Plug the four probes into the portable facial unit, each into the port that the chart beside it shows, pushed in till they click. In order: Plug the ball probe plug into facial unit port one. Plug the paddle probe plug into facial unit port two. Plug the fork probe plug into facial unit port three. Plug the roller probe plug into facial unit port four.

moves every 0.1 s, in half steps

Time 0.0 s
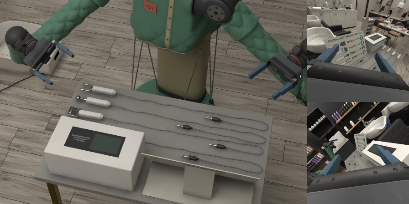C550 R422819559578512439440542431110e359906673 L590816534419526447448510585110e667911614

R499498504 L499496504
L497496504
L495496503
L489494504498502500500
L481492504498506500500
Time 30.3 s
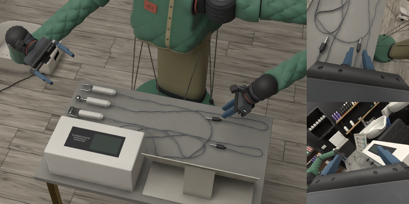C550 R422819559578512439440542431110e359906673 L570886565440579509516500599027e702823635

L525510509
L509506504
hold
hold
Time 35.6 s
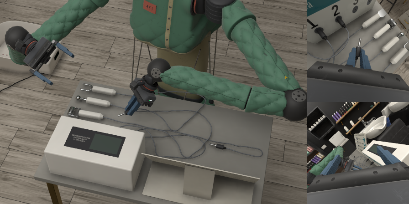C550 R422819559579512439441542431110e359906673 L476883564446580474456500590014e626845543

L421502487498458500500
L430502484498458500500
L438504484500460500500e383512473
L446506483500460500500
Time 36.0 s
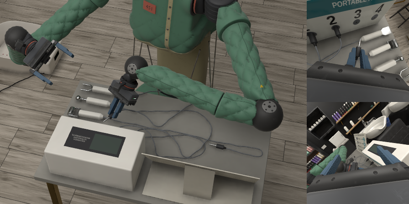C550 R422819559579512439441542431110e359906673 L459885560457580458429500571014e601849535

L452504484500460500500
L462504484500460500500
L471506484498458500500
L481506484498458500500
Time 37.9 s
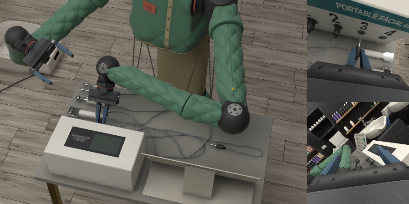C550 R422819559579512439441542431110e359906673 L450887554485580442403500525014e571849532

L496496477498496500500e498496500
L495496475e500500500
L496496477e502500500
L496496477
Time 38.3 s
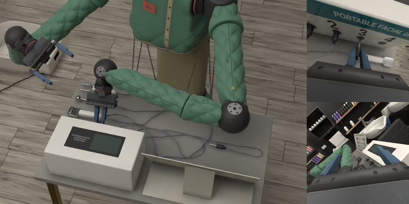C550 R422819559579512439441542431110e359906673 L448887549486580441403500524014e571847532

L496496477
L495496475
L495498473
L497498475
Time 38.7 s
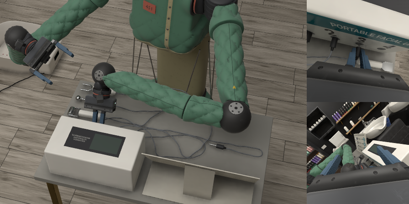C550 R422819559579512439441542431110e359906673 L447887545486580442403501524014e572847532

L497498475
L496498477
hold
L501496496
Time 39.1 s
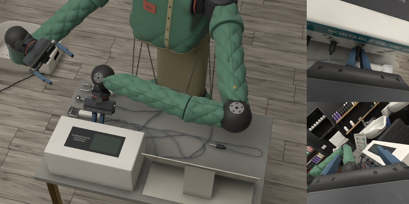C550 R422819559579512439441542431110e359906673 L447887542486580442403500524014e573847532

L502496502
hold
hold
hold
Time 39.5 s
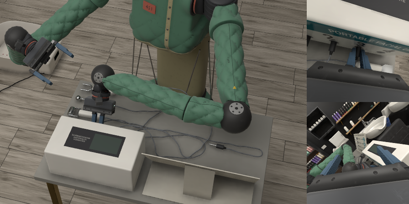C550 R422819559579512439441542431110e359906673 L447887542486580441403500524014e572847532

L504496503500500502513
hold
hold
hold
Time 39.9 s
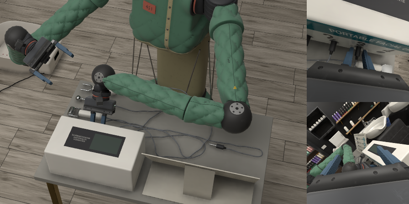C550 R422819559579512439441542431110e359906673 L447887542485580441403500524027e573847532

L502494502
L505486505500504500500
L516478511500510500500
L547470511500520500500
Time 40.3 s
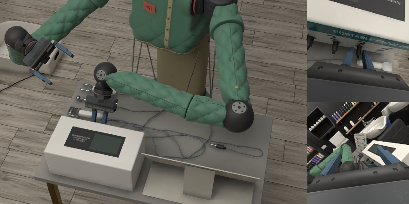C550 R422819559579512439441542431110e359906673 L449885544483580442404500529027e575846532

L578470509500528500500e605478506
L598476501500534500500
L605484496500536500500
L603492494500534500500
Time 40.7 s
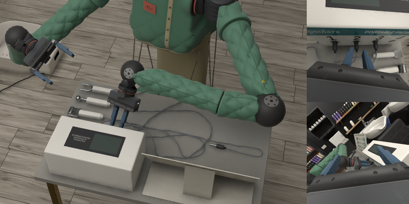C550 R422819559578512439440542431110e359906673 L468880544469579448414500551027e601842535

L604494492500534500500e654494549
L604498490500534500500e656490559
L604498490500534500500e654488569
L604500490500534500500e646488578
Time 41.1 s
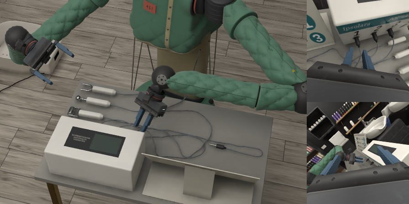C550 R422819559578512439440542431110e359906673 L487880542459579455427501568027e634840547

L602498491502534498500
L600500489502534498500
L602500489500534500500
L600502491500534500500
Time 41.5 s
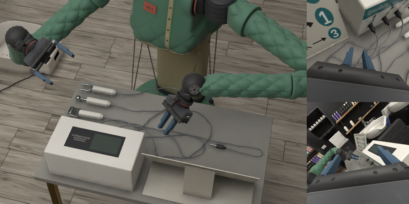C550 R423819559578512439440542431110e359906672 L511881539448580468448500586027e662837566

L600502489500534500500
L602502487500536500500e582482593
L602504487500536500500
L600504489500534500500
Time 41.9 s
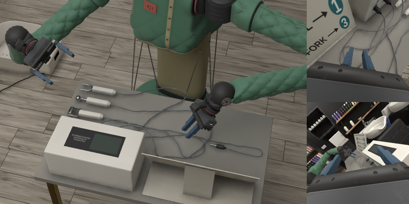C550 R422819559578512439440542431110e359906673 L533882536442580482471500596027e681833587

L602506489500534498500
L602504489500536498500
L600506489500536500500
L600508489500536500500
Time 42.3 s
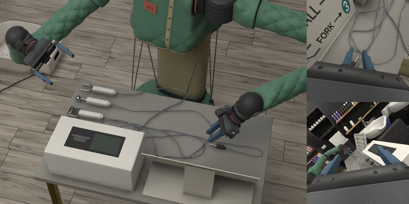C550 R422819559578512439440542431110e359906673 L554884533439580497495500600027e691831604

L598508489500534500500
L592508489500536498500
L575510492498534498500
L552512496498530498500
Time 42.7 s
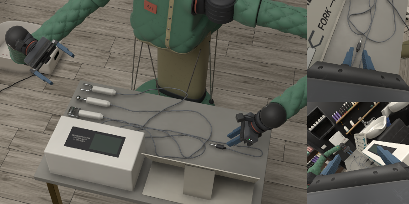C550 R422819559578512439440542431110e359906673 L572886531441580512520501598027e695830612

L531510500500526500500
L512504502500516500500
hold
hold
hold
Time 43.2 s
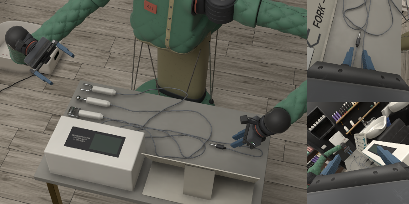C550 R422819559579512439441542431110e359906673 L575888531442580517529501596027e695830611

hold
L498498502
L496496501
hold
hold
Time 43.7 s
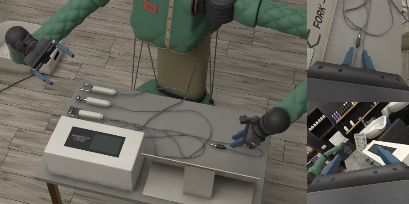C550 R422819559578512439440542431110e359906673 L574888531442580517529500596027e694830611

hold
L489506506500500500494
L476516509
L463528513500502498500
L457534514
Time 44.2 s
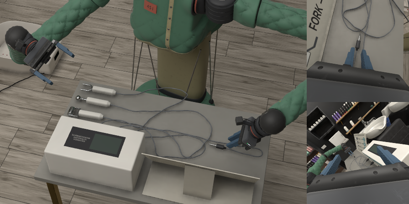C550 R422819559578512439440542431110e359906673 L570891532443580518530500596021e693830608

L461536513
L474530509
L484520507
L491512506500502500500
